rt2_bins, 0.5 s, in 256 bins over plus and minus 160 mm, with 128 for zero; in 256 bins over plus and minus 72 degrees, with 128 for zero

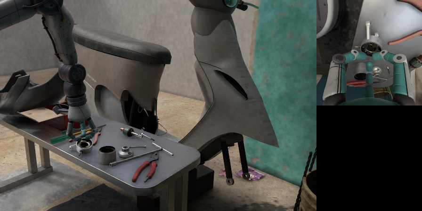R 427 -27 505, 11 -1 -99, 98 -15 11, 15, tips 0 -14 113, 12 7 112, -13 7 112. Camera -156 -843 932, 73 61 -30, 65 -76 1

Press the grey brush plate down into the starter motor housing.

0 128 128 128 128 128 128 248 128 129 130 132 130 135 125 130 135
